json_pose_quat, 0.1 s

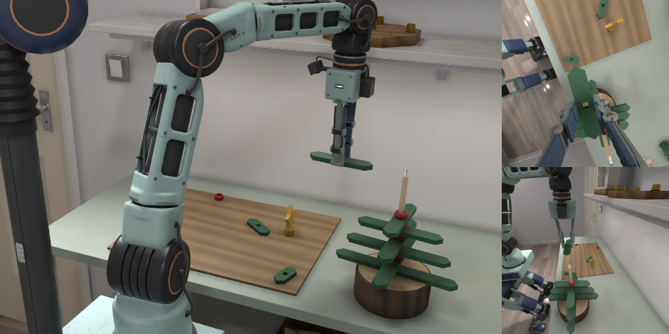R 445 -207 323, 0 1 -100, 100 -9 0, 29. Base. Camera -661 -467 746, 85 36 -38, 39 -92 2
{"arm": {"position": [0.445, -0.207, 0.323], "rotation": [0.003, -0.738, -0.675, -0.004], "gripper": 0.029}, "base": [0.000, 0.000, 0.000]}

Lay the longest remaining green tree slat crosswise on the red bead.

{"arm": {"position": [0.448, -0.256, 0.346], "rotation": [0.001, -0.744, -0.668, -0.002], "gripper": 0.020}}
